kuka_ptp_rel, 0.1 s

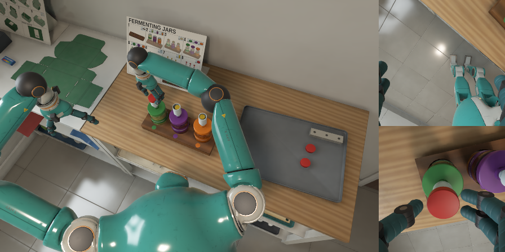R joints 110 26 -76 56 -78 96 9, 542 2 218, 0 0 -100, -71 -70 0, 46, tips 0 -32 146, 12 31 147, -12 31 147. L joints 112 80 -69 102 -63 108 -38, 397 272 340, 0 0 -100, 0 -100 0, 126, tips 0 75 145, 12 -74 147, -12 -74 147. Torso joints 482. Base. Camera -80 -97 1088, 46 -3 -89, -19 -98 -7

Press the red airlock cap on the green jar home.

R: PTP_REL {A1 0.09, A2 0.00, A3 0.03, A4 -0.08, A5 0.04, A6 0.09, A7 -0.04}
R: GRIP(47.1)
